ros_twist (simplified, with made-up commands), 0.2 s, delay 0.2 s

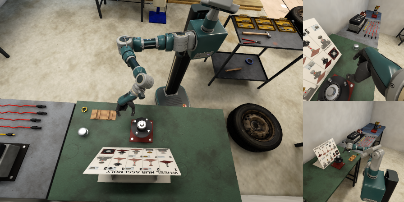R 425 -575 204, 49 -9 -87, -17 -99 1, 37, tips 15 11 125, 15 83 125, 7 43 74, -10 40 66, -21 39 59. Base. Camera 739 -552 964, -43 16 -89, 22 97 7

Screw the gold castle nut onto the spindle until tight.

twist: {linear: {x: -0.122, y: -0.184, z: -0.054}, angular: {x: 0.01, y: 0.34, z: 0.19}}
gripper: {position: 0.037}
thumb: {thumb_x: 0.000, thumb_y: 0.000, thumb_z: 0.000}
index: {index_x: 0.000, index_y: 0.000, index_z: 0.000}
middle: {middle_x: 0.000, middle_y: 0.000, middle_z: 0.000}
ring: {ring_x: 0.000, ring_y: 0.000, ring_z: 0.000}
little: {little_x: 0.000, little_y: 0.000, little_z: 0.000}
cmd_vel: {linear: {x: 0.000, y: 0.000}, angular: {z: 0.00}}
